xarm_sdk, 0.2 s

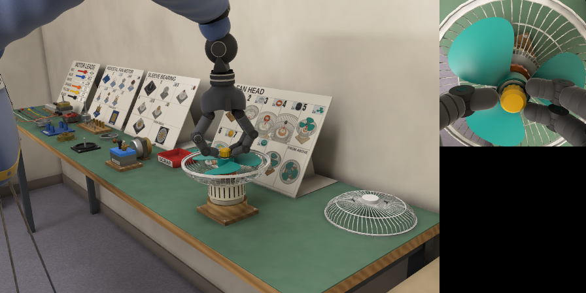R 667 -373 157, 0 1 -100, 99 -14 0, 28, tips 0 -27 159, 15 23 160, -15 24 160. Base. Camera 278 -1352 490, 34 90 -28, 93 -37 -4
arm.set_servo_cartesian([667.0, -372.7, 157.4, 180.0, -0.3, 81.9])
arm.set_gripper_position(155)
arm.move_thumb(0.0, -27.2, 158.5)
arm.move_index(15.2, 22.9, 160.1)
arm.move_middle(-15.2, 23.5, 160.2)
base.move(0.0, 0.0, 0.0)

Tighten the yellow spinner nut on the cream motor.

arm.set_servo_cartesian([666.1, -373.1, 157.8, 180.0, -0.4, 86.4])
arm.set_gripper_position(163)
arm.move_thumb(0.0, -26.1, 158.5)
arm.move_index(15.2, 24.9, 160.0)
arm.move_middle(-15.2, 25.1, 160.1)
base.move(0.1, 0.0, 0.0)
